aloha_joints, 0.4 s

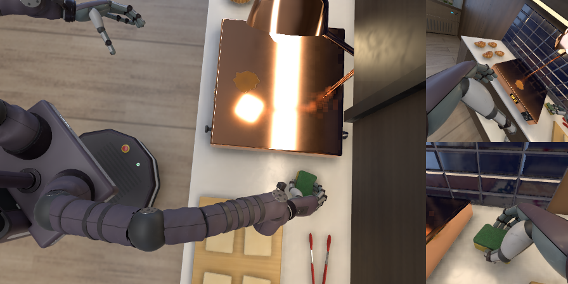R joints 34 42 -2 65 33 10 -12, 714 -637 29, 54 24 -81, 59 -79 15, 57, tips 15 7 140, 21 79 140, 4 79 140, -12 77 136, -28 78 121. L joints -61 -4 -47 121 34 14 20, 544 69 259, 17 -88 -44, -93 -29 21, 114, tips 15 24 137, 21 -109 141, 4 -109 141, -13 -110 136, -28 -111 118. Torso joints 497. Camera 450 -441 1083, 11 12 -99, 77 -64 0
[-1.056, -0.064, -0.820, 2.116, 0.601, 0.239, 0.343, 1.00, 0.015, 0.024, 0.137, 0.021, -0.109, 0.141, 0.004, -0.109, 0.141, -0.013, -0.110, 0.136, -0.028, -0.111, 0.118, 0.601, 0.735, -0.028, 1.128, 0.579, 0.171, -0.208, 0.50, 0.015, 0.007, 0.140, 0.021, 0.079, 0.140, 0.004, 0.079, 0.140, -0.012, 0.077, 0.136, -0.028, 0.078, 0.121, 0.497]

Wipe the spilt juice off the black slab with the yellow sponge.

[-1.056, -0.065, -0.820, 2.116, 0.601, 0.239, 0.342, 1.00, 0.015, 0.024, 0.137, 0.021, -0.109, 0.141, 0.004, -0.109, 0.141, -0.013, -0.110, 0.136, -0.028, -0.111, 0.118, 0.551, 0.699, -0.090, 1.132, 0.564, 0.204, -0.153, 0.27, 0.016, 0.021, 0.139, 0.021, 0.069, 0.139, 0.004, 0.074, 0.139, -0.013, 0.071, 0.136, -0.028, 0.075, 0.121, 0.497]
